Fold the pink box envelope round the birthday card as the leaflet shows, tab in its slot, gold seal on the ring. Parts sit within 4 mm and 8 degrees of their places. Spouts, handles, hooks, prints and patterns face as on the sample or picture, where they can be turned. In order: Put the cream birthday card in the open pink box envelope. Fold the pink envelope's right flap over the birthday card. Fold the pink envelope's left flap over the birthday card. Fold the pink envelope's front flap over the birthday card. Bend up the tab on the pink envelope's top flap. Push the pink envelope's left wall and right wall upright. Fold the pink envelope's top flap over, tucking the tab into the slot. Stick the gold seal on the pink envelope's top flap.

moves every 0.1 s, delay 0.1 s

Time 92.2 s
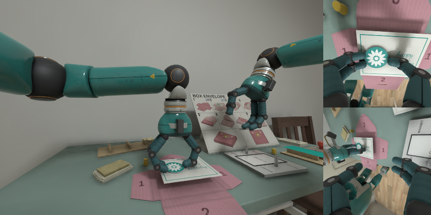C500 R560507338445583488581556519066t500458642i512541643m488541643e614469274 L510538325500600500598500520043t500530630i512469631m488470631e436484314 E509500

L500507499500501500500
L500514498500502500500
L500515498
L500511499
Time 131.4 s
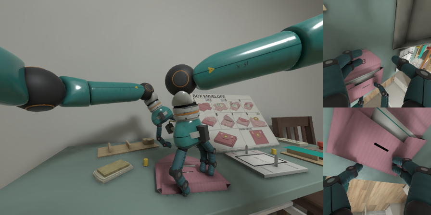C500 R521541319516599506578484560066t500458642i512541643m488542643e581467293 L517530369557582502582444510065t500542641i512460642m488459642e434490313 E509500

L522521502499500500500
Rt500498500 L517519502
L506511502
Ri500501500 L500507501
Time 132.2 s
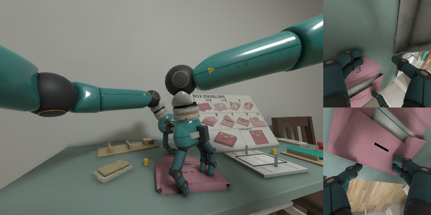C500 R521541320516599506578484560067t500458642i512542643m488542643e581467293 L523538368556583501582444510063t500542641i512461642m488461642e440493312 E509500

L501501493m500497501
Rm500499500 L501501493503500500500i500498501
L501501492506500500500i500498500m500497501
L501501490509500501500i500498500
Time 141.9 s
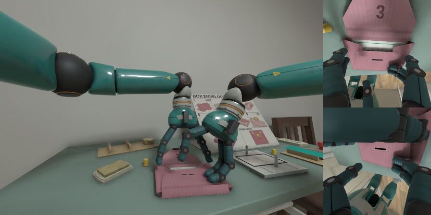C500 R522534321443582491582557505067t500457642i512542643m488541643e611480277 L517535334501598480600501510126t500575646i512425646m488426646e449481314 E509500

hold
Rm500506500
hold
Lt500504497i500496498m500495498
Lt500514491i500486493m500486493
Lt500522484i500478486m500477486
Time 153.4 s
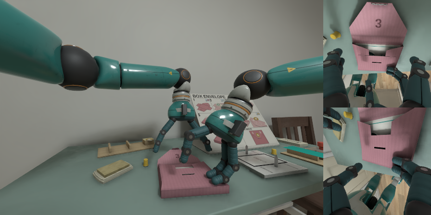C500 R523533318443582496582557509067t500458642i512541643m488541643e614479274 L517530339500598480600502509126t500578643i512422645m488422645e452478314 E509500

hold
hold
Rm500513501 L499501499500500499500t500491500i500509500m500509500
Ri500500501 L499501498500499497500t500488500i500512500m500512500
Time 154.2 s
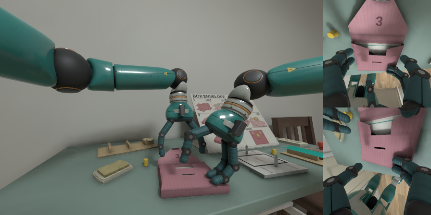C500 R523533318443582496582557509067t500458642i512541643m488541643e614479274 L516531338507598481599495510106t500561646i512439646m488439646e445480314 E509500

L497502496500499495500t500503500i500503500m500503500
L498503498t500499500i500502500m500502500
R500505499m500513502 L499507499500500499500t500489501i500509501m500509501
R500506499 L500511500t500497500i500499500m500499500
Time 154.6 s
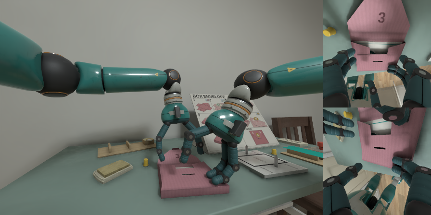C500 R523533318444582496582557509067t500458642i512541643m488541643e614479274 L515532336513597482599489511100t500561646i512443647m488443647e440482314 E509500

L500512500
R500506499 L500510500t500504499
Rm500513501 L500507501
L499506501
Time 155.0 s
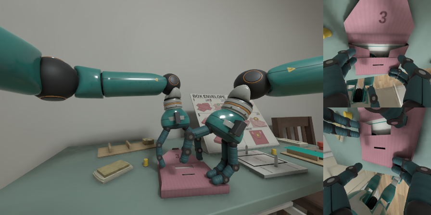C500 R523533318444583496582556509066t500458642i512541643m488541643e614479274 L515536336513597482599489511098t500559646i512444647m488443647e441484314 E509500

L497506500i500498500
L495506500i500497500
L493506500499500499500
L492506500i500494500
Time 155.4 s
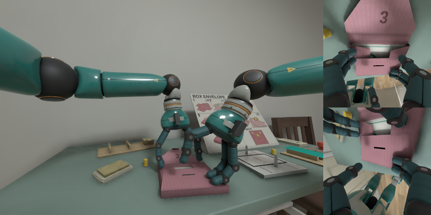C500 R523533318444583496582556509066t500458642i512541643m488541643e614479274 L514536336512598482599490511097t500559646i512447647m488442647e439484314 E509500

Rm500514501 L493507500i500491500
L494508500i500488500
Li500488500
Li500493499
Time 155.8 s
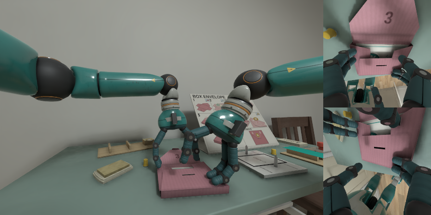C500 R523533318444583496582556508066t500458642i512541643m488541643e614479275 L512537336512598482599490511101t500559646i512440647m488442647e438485314 E509500

L499502501
Li500499500
Ri500501500 Li500501500
Li500502500
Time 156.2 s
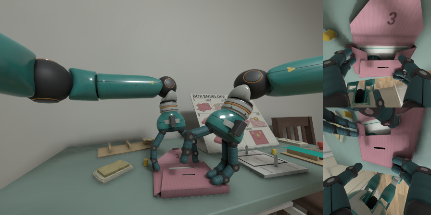C500 R523533318444583496582556508066t500458642i512541643m488541643e614479274 L512538336513597481599489511102t500559646i512436646m488442647e437485314 E509500

Ri500501499 Li500504500
Rm500515500 L501501501i500504501
Li500505501
Li500506501
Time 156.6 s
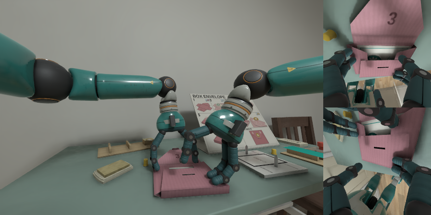C500 R523533318444583496582556508067t500458642i512542642m488541643e614479274 L512538336513597481599489511102t500559646i512437646m488442647e437485314 E509500

Ri500500501 Li500507501
Li500508501
Li500508502
L502500501498500499500i500509502
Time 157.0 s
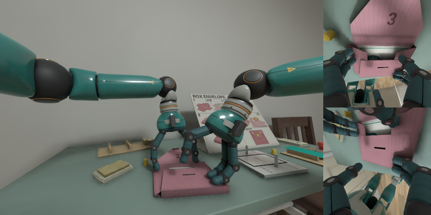C500 R523533318444583496582556508067t500458642i512541643m488541643e614479274 L512538336513597481599489511101t500559646i512439646m488442647e437485314 E509500

L503499501497500499500
Rm500514501 L504499501497500499500i500508501
L504500502496500499500
L504500502496500499500
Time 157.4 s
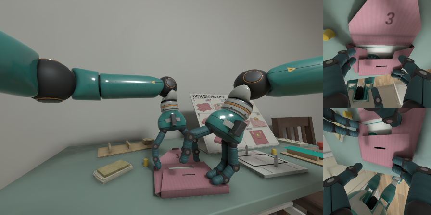C500 R522533318444583496582556508067t500458642i512541643m488541643e614479274 L513537336513597477599489512099t500559646i512444647m488442647e439485314 E509500

L505500502496500499500
L506501502497500499500i500502501
L506502501498500499500i500501501
L504502501i500500501
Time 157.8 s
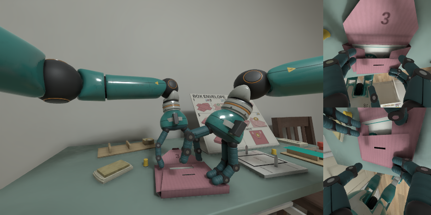C500 R522533318444583496582556508067t500458642i512541643m488541643e614479274 L515537337514595472599489512099t500559646i512444647m488442647e443485314 E509500

L503502501i500501500
hold
hold
L501502500
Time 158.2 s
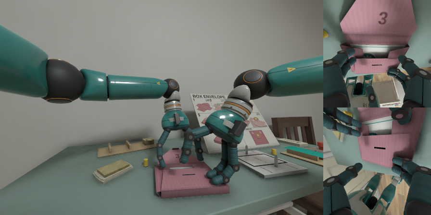C500 R523533318444583496582556508067t500458642i512541643m488541643e614479274 L516537337514595472599489512100t500559646i512442646m488442647e444485314 E509500

Rm500514502
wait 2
L501497501500500501500t500508500i500494501m500492500
L501493501501501502500t500514501i500487502m500488501
L502495500504502506500t500512501i500485501
Rm500515501 L502501500506502509500t500506500i500488498m500491499
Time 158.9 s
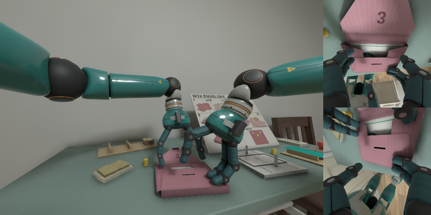C500 R523533318444583496582556508066t500458642i512541643m488541643e614479274 L516535337511596473599492511120t500569646i512432648m488433647e447483314 E509500

L503503500505502508500t500504499i500496498m500495499
L502503501503502506500i500499499
L501502501502501504500
hold
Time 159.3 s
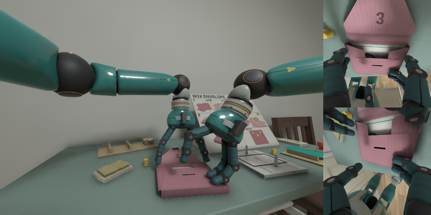C500 R523533318444583496582556508066t500458642i512541643m488541643e614479274 L517536337499598480600502508126t500575646i512426646m488426646e451481314 E509500

hold
hold
Lt500501499i500498499m500498499
Ri500500499m500515500 Lt500509495i500491496m500491496
Lt500518488i500481489m500481489
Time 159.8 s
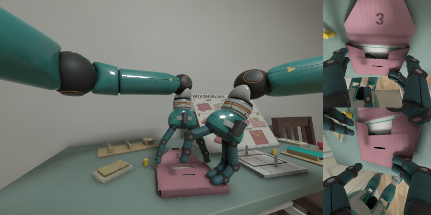C500 R523533318444583496582556508066t500458642i512541643m488541643e614479274 L517536337499598480600503508126t500577644i512424645m488424645e451481314 E509500

Lt500523483i500476485m500476485
Lt500519485i500480486m500480486
Ri500500501 Lt500511490
Rm500515501
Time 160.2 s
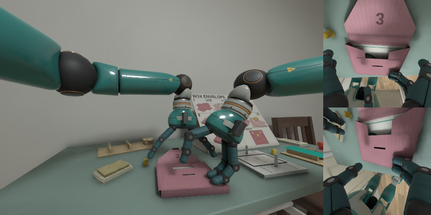C500 R523533318444583496582556508067t500458642i512541642m488541643e614479274 L517536337499598480600503508126t500601627i512400631m488400630e451481314 E509500

hold
hold
L501506498m500499499
Ri500501500 L501512496500500499500
L501516497
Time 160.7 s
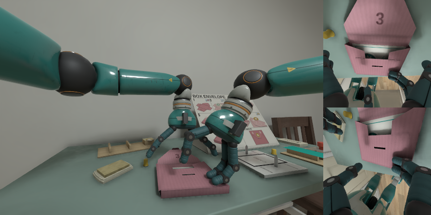C500 R523533318444583496582556508066t500458642i512541643m488541643e614479274 L517538336499598480600503508126t500602626i512398629m488399629e451483314 E509500

L500517500
L500516501
Rm500516501 L500512501
L500506500
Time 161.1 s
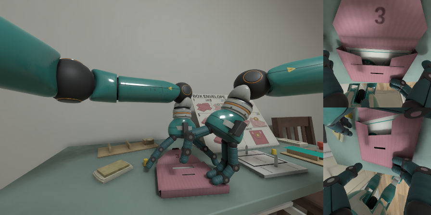C500 R523533318444583496582556508066t500458642i512541643m488541643e614479274 L517544336499598480600502508126t500602626i512398629m488399629e451486313 E509500

L500502500
hold
hold
L500499501500500501500t500492508i500509506m500510506
L501498501t500488510i500513508m500513508
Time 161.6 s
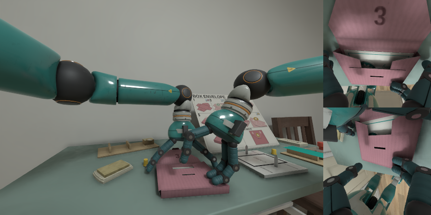C500 R522533318444583496582556508067t500458642i512541643m488541643e614479274 L517545336499598480600503508126t500601627i512400630m488401631e451486313 E509500

L501498501t500488510i500512507m500513508
L500498501t500486510i500510507m500511508
L500498501t500488509i500511508m500512508
L500498501499500501500t500495504i500506504m500505503
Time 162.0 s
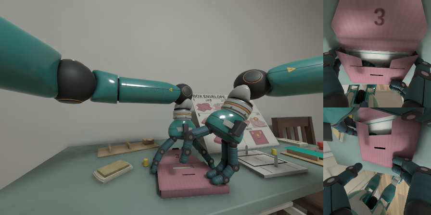C500 R522533318444583496582556508067t500458642i512541643m488541643e614479274 L517544336499598480600503508126t500589637i512412638m488413639e451485313 E509500

L500499501499500502500t500496502i500504501
L500499501500500502500t500486505i500509502m500508502
L501498501500500502500t500475508i500517505m500517505
L501498501500500502500t500476508i500517506m500517506
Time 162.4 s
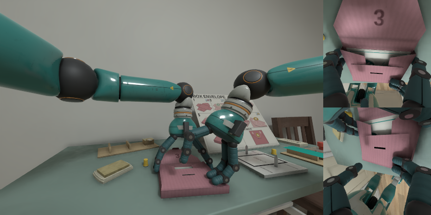C500 R522533318444583496582556508067t500458642i512541643m488541643e614479274 L518542336498598480600504508126t500580641i512421642m488423643e453484313 E509500

L501499501500500503500t500472509i500522508m500520507
L501500501t500477508i500518507m500514506
L500501501t500485506i500510505m500504503
L499503501t500493503i500503502
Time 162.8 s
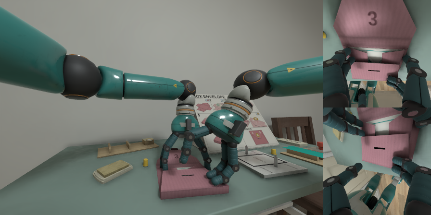C500 R522533318444582496582557508067t500458642i512541643m488541643e614479274 L519541336496598480599506508115t500569647i512433648m488440650e455483313 E509500

L499503501t500499501i500498501m500493499
Li500498500
Lt500501500i500498500m500495498
Lt500501499i500497499m500496498
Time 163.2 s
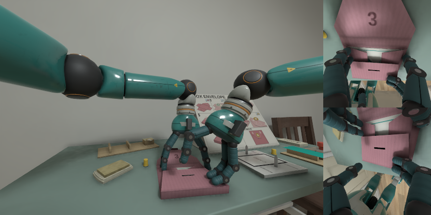C500 R522533318444583496582556508067t500458642i512541643m488541643e614479274 L519540336496598480599506508120t500570647i512432649m488433649e455483313 E509500

Lt500502500i500496499m500496499
Lt500501500m500497499
Lt500501500
Li500496498m500499499
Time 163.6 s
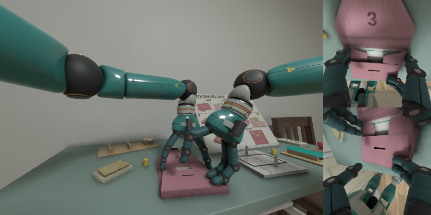C500 R522533318444582496582557508067t500458642i512541643m488541643e614479274 L519541336495598480599507508126t500573646i512432649m488430648e456483313 E509500

hold
hold
Li500496499m500499500
hold
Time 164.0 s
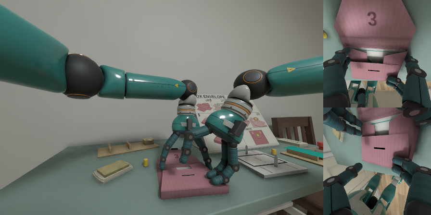C500 R522533318444583496582556508067t500458642i512541643m488541643e614479274 L519541336495598480599507508126t500574646i512431648m488429647e456483313 E509500

Lt500500499m500499500
hold
hold
Lt500501500i500492497m500495498
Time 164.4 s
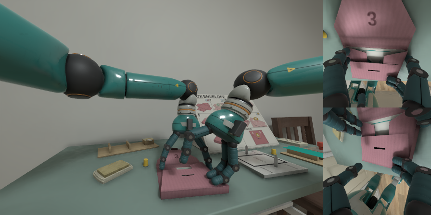C500 R522533318444582496582557508067t500458642i512541643m488541643e614479274 L519541336495598480599507508126t500574645i512431648m488428647e456483313 E509500

Lt500504499
hold
Lt500503499i500492497
Lt500501499i500492496
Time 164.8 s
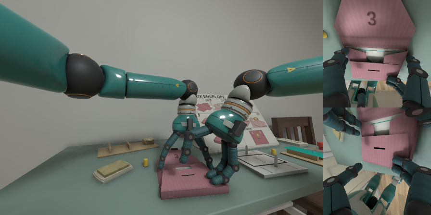C500 R522533318444582496582557508067t500458642i512541643m488541643e614479274 L519540336494598480599507508126t500578644i512428647m488423645e456483313 E509500

L498504501i500492496
Li500493497
Li500495498
hold
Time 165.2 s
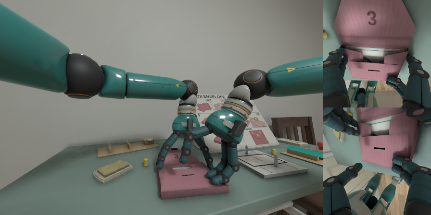C500 R522533318444582496582557508067t500458642i512541643m488541643e614479274 L519541336494598480599508508126t500578644i512418643m488423645e456483313 E509500

Rm500517501 Li500501501
Li500503502
Li500504502
Li500506503
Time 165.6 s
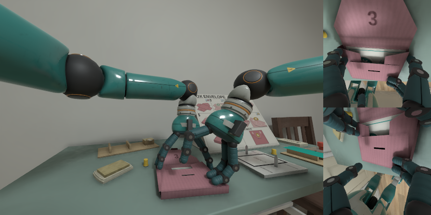C500 R522533318444582496582557508067t500458642i512541643m488541643e614479274 L519541336494598480599508508126t500578643i512417642m488423645e456483313 E509500

Li500507503
Li500507503
Li500508503
Li500508503
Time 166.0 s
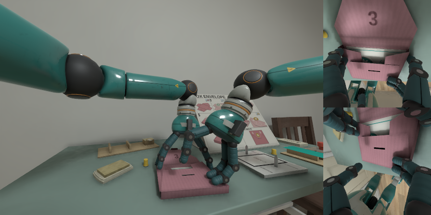C500 R522533318444582496582557508067t500458642i512541643m488541643e614479274 L519541336494598480599508509126t500578643i512419643m488423645e456483313 E509500

Li500508504
Li500508504
Li500508504
L501502501t500506496i500502500m500493496
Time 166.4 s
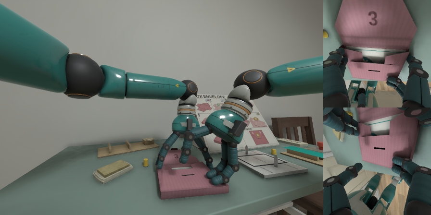C500 R522533318444582496582557508067t500458642i512541643m488541643e614479274 L519541336494598480599508508126t500578644i512421644m488423645e456483313 E509500

L502500501t500511493i500495496m500489493
L504497501i500493494
L504492501i500492494
L503487502
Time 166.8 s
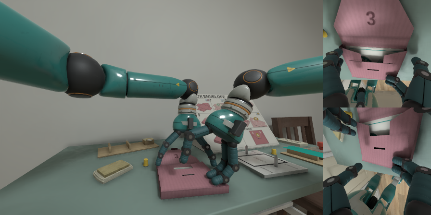C500 R522533318444583496582556508067t500458642i512541643m488541643e614479274 L520539336495598480599507508126t500588637i512415639m488413639e457482313 E509500

L501484503i500497498
L499483504
L498484505i500499500
L498488505
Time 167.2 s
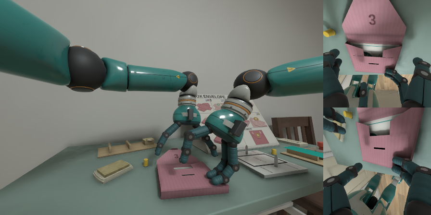C500 R522533318444582496582556508067t500458642i512541643m488541643e614479274 L520532338495598480599507508126t500589637i512412637m488412638e457478313 E509500

L499494503
hold
Rm500516501
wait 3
Lt500497502i500503502m500503501
Lt500492506i500508506m500507505
Lt500488508i500512508m500511507
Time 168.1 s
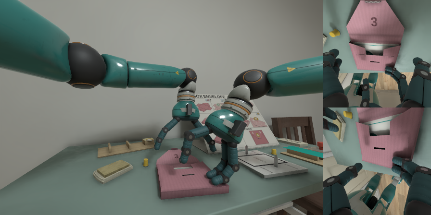C500 R522533318444583496582556508067t500458642i512541643m488541643e614479274 L519530338495598480599507508126t500588637i512413638m488414639e457477313 E509500

Lt500489507i500512507m500511507
hold
L500500501
hold
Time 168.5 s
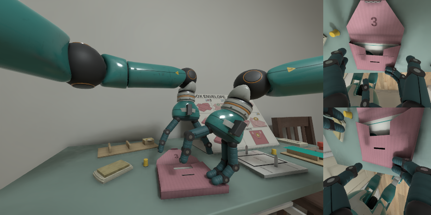C500 R522533318444583496582556508067t500458642i512541643m488541643e614479274 L519530338495598480599507508126t500576645i512425646m488425646e457477313 E509500

Lt500499500
L500500501500500499500t500494500i500507501m500507501
L499499503501500498500t500488500i500513501m500513501
L498499506502500496500t500489500i500512500m500512500
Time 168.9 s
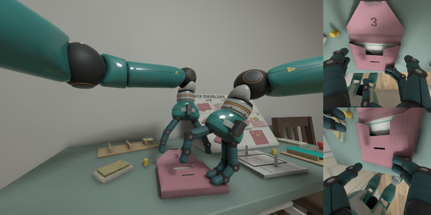C500 R522533318444582496582556508067t500458642i512541643m488541643e614479274 L519529339496598481600505508120t500569646i512433647m488432647e456477313 E509500

L498498509503499493500t500491499i500511499m500510499
L497496511504498492500t500493499i500510499m500510499
L496495512505498492500t500494500i500511500m500511500
L496496512505499491500t500494500i500512500m500512500
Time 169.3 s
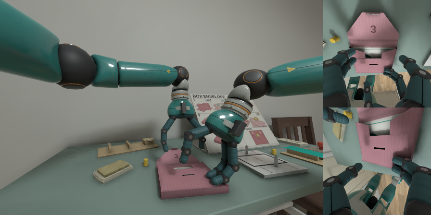C500 R522533318444583496582556508067t500458642i512541643m488541643e614479274 L518528343508599487599494510095t500559645i512446646m488446647e449477314 E509500

L497497512504499491500t500493500i500512497m500512497
L497497512504499492500t500492500i500505500m500506499
L497497512505499492500t500491500i500505497m500505497
L496497511505498491500t500491498i500502498
